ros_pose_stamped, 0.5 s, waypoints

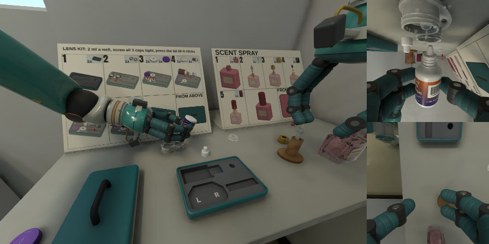R 313 -289 131, -1 0 -100, 100 6 -1, 32, tips 0 -25 145, 12 24 147, -12 24 147. L 467 -95 66, -13 -95 -27, 99 -14 0, 26, tips 0 22 145, 12 -21 146, -12 -21 146. Base. Head -14 26. Camera 194 -23 216, 87 -22 -44, -25 -97 0
right_pose: {position: {x: 0.3132, y: -0.2885, z: 0.1306}, orientation: {x: -0.687, y: -0.726, z: 0.002, w: 0.003}}
right_gripper: {position: 0.0320}
right_thumb: {thumb_x: 0.0000, thumb_y: -0.0251, thumb_z: 0.1455}
right_index: {index_x: 0.0115, index_y: 0.0240, index_z: 0.1467}
right_middle: {middle_x: -0.0115, middle_y: 0.0240, middle_z: 0.1467}
left_pose: {position: {x: 0.4672, y: -0.0950, z: 0.0664}, orientation: {x: 0.602, y: 0.524, z: -0.454, w: 0.395}}
left_gripper: {position: 0.0256}
left_thumb: {thumb_x: 0.0000, thumb_y: 0.0217, thumb_z: 0.1450}
left_index: {index_x: 0.0115, index_y: -0.0209, index_z: 0.1461}
left_middle: {middle_x: -0.0115, middle_y: -0.0212, middle_z: 0.1462}
base: {forward: 0.0000, left: 0.0000, turn_left: 0.000}
head: {pan: -0.249, tilt: 0.450}

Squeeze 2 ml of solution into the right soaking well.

right_pose: {position: {x: 0.3132, y: -0.2885, z: 0.1302}, orientation: {x: -0.687, y: -0.726, z: 0.002, w: 0.003}}
right_gripper: {position: 0.0322}
right_thumb: {thumb_x: 0.0000, thumb_y: -0.0259, thumb_z: 0.1455}
right_index: {index_x: 0.0115, index_y: 0.0241, index_z: 0.1467}
right_middle: {middle_x: -0.0115, middle_y: 0.0237, middle_z: 0.1465}
left_gripper: {position: 0.0112}
left_thumb: {thumb_x: 0.0000, thumb_y: 0.0094, thumb_z: 0.1406}
left_index: {index_x: 0.0115, index_y: -0.0101, index_z: 0.1424}
left_middle: {middle_x: -0.0115, middle_y: -0.0118, middle_z: 0.1432}
base: {forward: -0.0007, left: 0.0001, turn_left: 0.000}
head: {pan: -0.249, tilt: 0.448}
